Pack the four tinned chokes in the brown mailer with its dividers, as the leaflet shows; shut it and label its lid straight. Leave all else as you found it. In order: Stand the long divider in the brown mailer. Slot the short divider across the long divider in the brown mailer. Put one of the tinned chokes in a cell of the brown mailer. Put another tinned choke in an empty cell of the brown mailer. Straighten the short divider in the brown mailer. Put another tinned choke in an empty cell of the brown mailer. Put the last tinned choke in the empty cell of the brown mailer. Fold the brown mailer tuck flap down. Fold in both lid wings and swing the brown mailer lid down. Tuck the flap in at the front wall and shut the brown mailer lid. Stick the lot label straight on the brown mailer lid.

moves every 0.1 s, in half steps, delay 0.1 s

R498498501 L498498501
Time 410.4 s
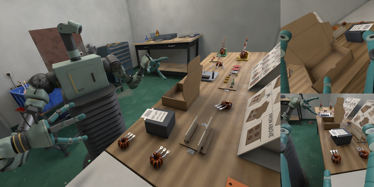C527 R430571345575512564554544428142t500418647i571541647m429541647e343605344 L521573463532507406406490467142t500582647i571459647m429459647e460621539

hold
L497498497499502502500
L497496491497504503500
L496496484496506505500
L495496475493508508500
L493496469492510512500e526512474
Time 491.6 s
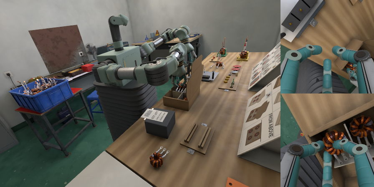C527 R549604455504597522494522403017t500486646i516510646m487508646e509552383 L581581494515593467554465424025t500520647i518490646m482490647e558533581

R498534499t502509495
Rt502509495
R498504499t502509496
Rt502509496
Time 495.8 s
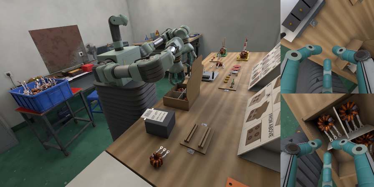C527 R541592441507598516490517402024t500479647i515510646m482511646e498541371 L581581494515593467554465424025t500520647i518490646m482490647e558533581

R422492364489506497500
R422492364489506497500
R422494364489504497500
R419494365489504497500
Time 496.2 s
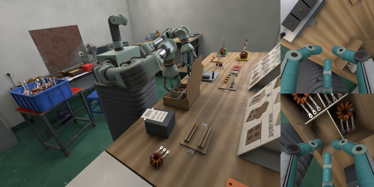C527 R529591417510599509487511401024t500479647i515510646m482511646e480539357 L581581494515593467554465424025t500520647i518490646m482490647e558533581

R420494363489504497500
R420494363489506497500
R422494364487506496500
R421494366485508494500
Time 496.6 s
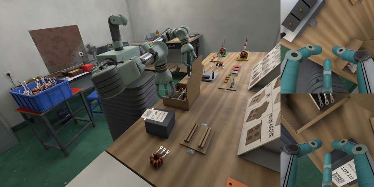C527 R518590399512599504485506401024t500479647i515510646m482511646e457538347 L581581494515593467554465424025t500520647i518490646m482490647e558533581

R421496366483508493500
R421498366481510492500
R421502366479510492500
R421506366480510490500
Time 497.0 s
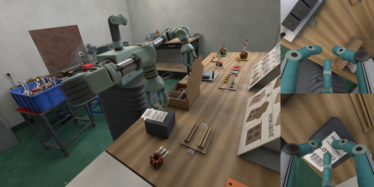C527 R507590377516599495481498402024t500479647i515510646m482511646e435540343 L581581493515593467554465424025t500520647i518490646m482490647e558533581

R421512368478510489500
R421516368480510490500
R422520370480510490500
R429520381484508491500
